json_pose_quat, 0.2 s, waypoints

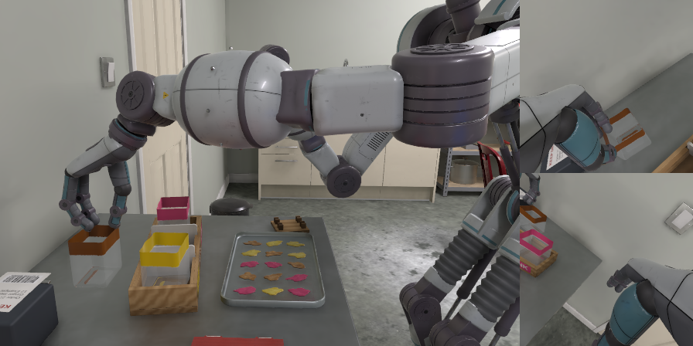R 667 -190 209, 0 0 -100, 100 0 0, 119, tips 21 -14 152, 30 130 154, 6 130 155. L 933 251 137, -1 0 -100, -98 18 1, 22, tips 21 -36 153, 30 -79 154, 5 -79 155. Base. Camera 713 1006 418, -10 -96 -26, -99 10 0
{"right": {"position": [0.667, -0.190, 0.209], "rotation": [0.000, 0.707, 0.707, -0.001], "gripper": 0.119, "thumb": [0.021, -0.014, 0.152], "index": [0.030, 0.130, 0.154], "middle": [0.006, 0.130, 0.155]}, "left": {"position": [0.933, 0.251, 0.137], "rotation": [0.004, 0.641, -0.767, -0.003], "gripper": 0.022, "thumb": [0.021, -0.036, 0.153], "index": [0.030, -0.079, 0.154], "middle": [0.005, -0.079, 0.155]}, "base": [0.000, 0.000, 0.000]}

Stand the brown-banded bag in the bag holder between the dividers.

{"right": {"position": [0.667, -0.189, 0.209], "rotation": [0.000, 0.707, 0.707, 0.000]}, "left": {"position": [0.987, 0.221, 0.124], "rotation": [0.001, 0.648, -0.762, -0.004], "gripper": 0.023, "thumb": [0.022, -0.036, 0.153], "index": [0.030, -0.080, 0.155], "middle": [0.005, -0.080, 0.155]}, "base": [0.000, 0.000, 0.001]}
